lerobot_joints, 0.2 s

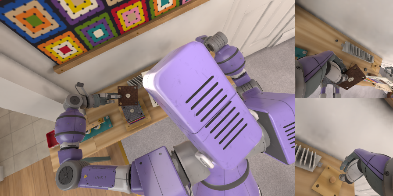R joints 53 29 -10 108 21 -93 25, 556 -271 115, 0 0 -100, 98 -17 0, 13, tips 15 33 124, 24 61 126, 7 61 125, -10 41 65. L joints 97 71 -75 88 127 -75 65, 471 252 203, -32 -92 -23, -47 -6 88, 2, tips 15 -39 124, 23 -56 125, 7 -56 125, -10 -43 56. Torso joints 426. Base. Camera 108 123 926, 37 0 -93, -40 -90 -16
{"right_j1.pos": 53.2, "right_j2.pos": 29.0, "right_j3.pos": -9.7, "right_j4.pos": 108.2, "right_j5.pos": 20.6, "right_j6.pos": -93.4, "right_j7.pos": 24.7, "right_grip.pos": 13, "right_thumb_x.pos": 14.8, "right_thumb_y.pos": 33.1, "right_thumb_z.pos": 124.4, "right_index_x.pos": 23.8, "right_index_y.pos": 60.5, "right_index_z.pos": 125.6, "right_middle_x.pos": 6.7, "right_middle_y.pos": 60.9, "right_middle_z.pos": 125.4, "right_ring_x.pos": -9.8, "right_ring_y.pos": 40.6, "right_ring_z.pos": 65.5, "left_j1.pos": 97.1, "left_j2.pos": 71.4, "left_j3.pos": -74.8, "left_j4.pos": 87.7, "left_j5.pos": 127.5, "left_j6.pos": -75.3, "left_j7.pos": 64.7, "left_grip.pos": 2, "left_thumb_x.pos": 14.8, "left_thumb_y.pos": -38.6, "left_thumb_z.pos": 124.0, "left_index_x.pos": 22.9, "left_index_y.pos": -55.9, "left_index_z.pos": 124.9, "left_middle_x.pos": 6.6, "left_middle_y.pos": -56.1, "left_middle_z.pos": 125.0, "left_ring_x.pos": -9.8, "left_ring_y.pos": -43.1, "left_ring_z.pos": 55.8, "t1.pos": 425.9, "forward.pos": 0.0, "left.pos": 0.0, "turn_left.pos": 0.0}

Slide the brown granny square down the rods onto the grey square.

{"right_j1.pos": 53.2, "right_j2.pos": 29.0, "right_j3.pos": -9.7, "right_j4.pos": 108.3, "right_j5.pos": 20.5, "right_j6.pos": -93.5, "right_j7.pos": 24.7, "right_grip.pos": 13, "right_thumb_x.pos": 14.9, "right_thumb_y.pos": 33.8, "right_thumb_z.pos": 124.5, "right_index_x.pos": 23.8, "right_index_y.pos": 60.5, "right_index_z.pos": 125.6, "right_middle_x.pos": 6.7, "right_middle_y.pos": 60.8, "right_middle_z.pos": 125.4, "right_ring_x.pos": -9.8, "right_ring_y.pos": 40.6, "right_ring_z.pos": 65.6, "left_j1.pos": 95.1, "left_j2.pos": 75.5, "left_j3.pos": -75.5, "left_j4.pos": 90.9, "left_j5.pos": 129.9, "left_j6.pos": -74.3, "left_j7.pos": 71.2, "left_grip.pos": 0, "left_thumb_x.pos": 17.0, "left_thumb_y.pos": -51.2, "left_thumb_z.pos": 119.1, "left_index_x.pos": 21.7, "left_index_y.pos": -49.2, "left_index_z.pos": 122.3, "left_middle_x.pos": 5.8, "left_middle_y.pos": -50.3, "left_middle_z.pos": 122.2, "left_ring_x.pos": -9.8, "left_ring_y.pos": -43.2, "left_ring_z.pos": 55.7, "t1.pos": 425.9, "forward.pos": 0.0, "left.pos": -0.1, "turn_left.pos": 0.0}
